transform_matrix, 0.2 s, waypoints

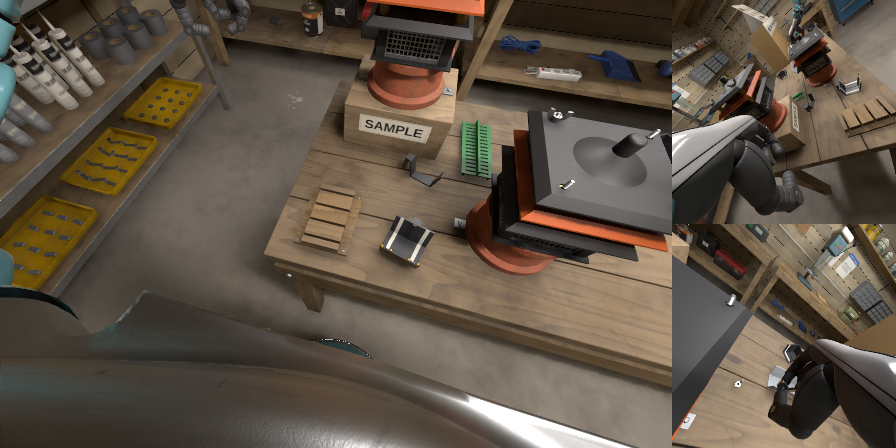R 528 -462 197, 4 -2 -100, 95 -30 4, 2, tips 18 34 106, 18 57 108, 6 45 65. L 575 334 281, 0 0 -100, -43 90 0, 15, tips 17 -26 106, 17 -68 107, 6 -44 74. Base. Camera 168 18 513, 45 13 -88, 27 -96 0
right matrix: 0.296 0.954 0.035 0.528 0.955 -0.296 -0.015 -0.462 -0.004 0.038 -0.999 0.197; gripper: 0.002; thumb: 0.018 0.034 0.106; index: 0.018 0.057 0.108; middle: 0.006 0.045 0.065
left matrix: -0.901 -0.434 0.002 0.575 -0.434 0.901 -0.002 0.334 -0.001 -0.002 -1.000 0.281; gripper: 0.015; thumb: 0.017 -0.026 0.106; index: 0.017 -0.068 0.107; middle: 0.006 -0.044 0.074
base: 0.000 0.000 0.000

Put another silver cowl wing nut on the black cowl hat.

right matrix: 0.454 0.890 0.033 0.536 0.891 -0.453 -0.025 -0.430 -0.007 0.041 -0.999 0.236; gripper: 0.000; thumb: 0.018 0.037 0.105; index: 0.019 0.054 0.106
left matrix: -0.901 -0.434 0.002 0.575 -0.434 0.901 -0.002 0.334 -0.001 -0.003 -1.000 0.281; index: 0.018 -0.068 0.107
